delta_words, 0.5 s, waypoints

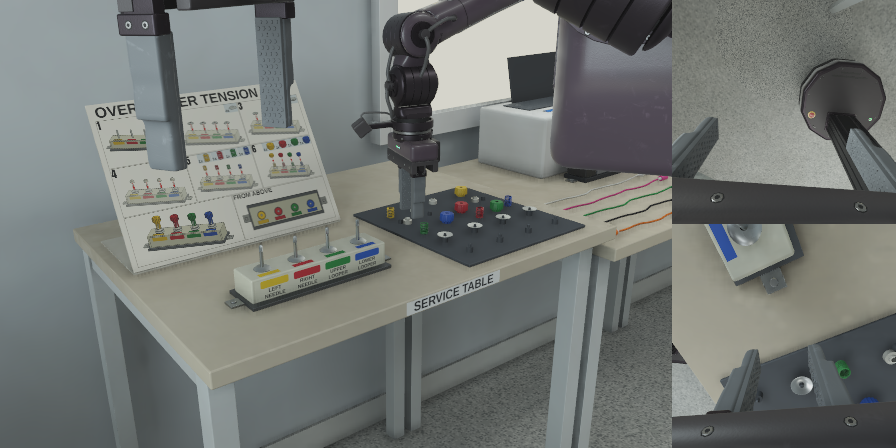R 118 371 1094, 0 100 0, -28 0 96, 40. L -71 86 423, 0 100 0, 44 0 90, 110. Base. Camera 1308, -1 34 94, 100 3 0

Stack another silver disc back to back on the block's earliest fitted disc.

R right 63 down 39 away 35 L right 0 B500500500
